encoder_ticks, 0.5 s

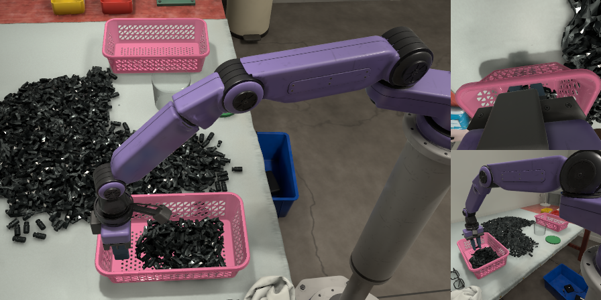R joints 18 -28 85 48 0 47 11, 627 50 15, 0 0 -100, -2 -100 0, 20. Camera 545 583 901, -14 -65 -75, -99 14 6
2248,1731,3019,2591,2048,2582,2177,20

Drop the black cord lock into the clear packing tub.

2333,1629,2822,2780,2051,2557,2240,20
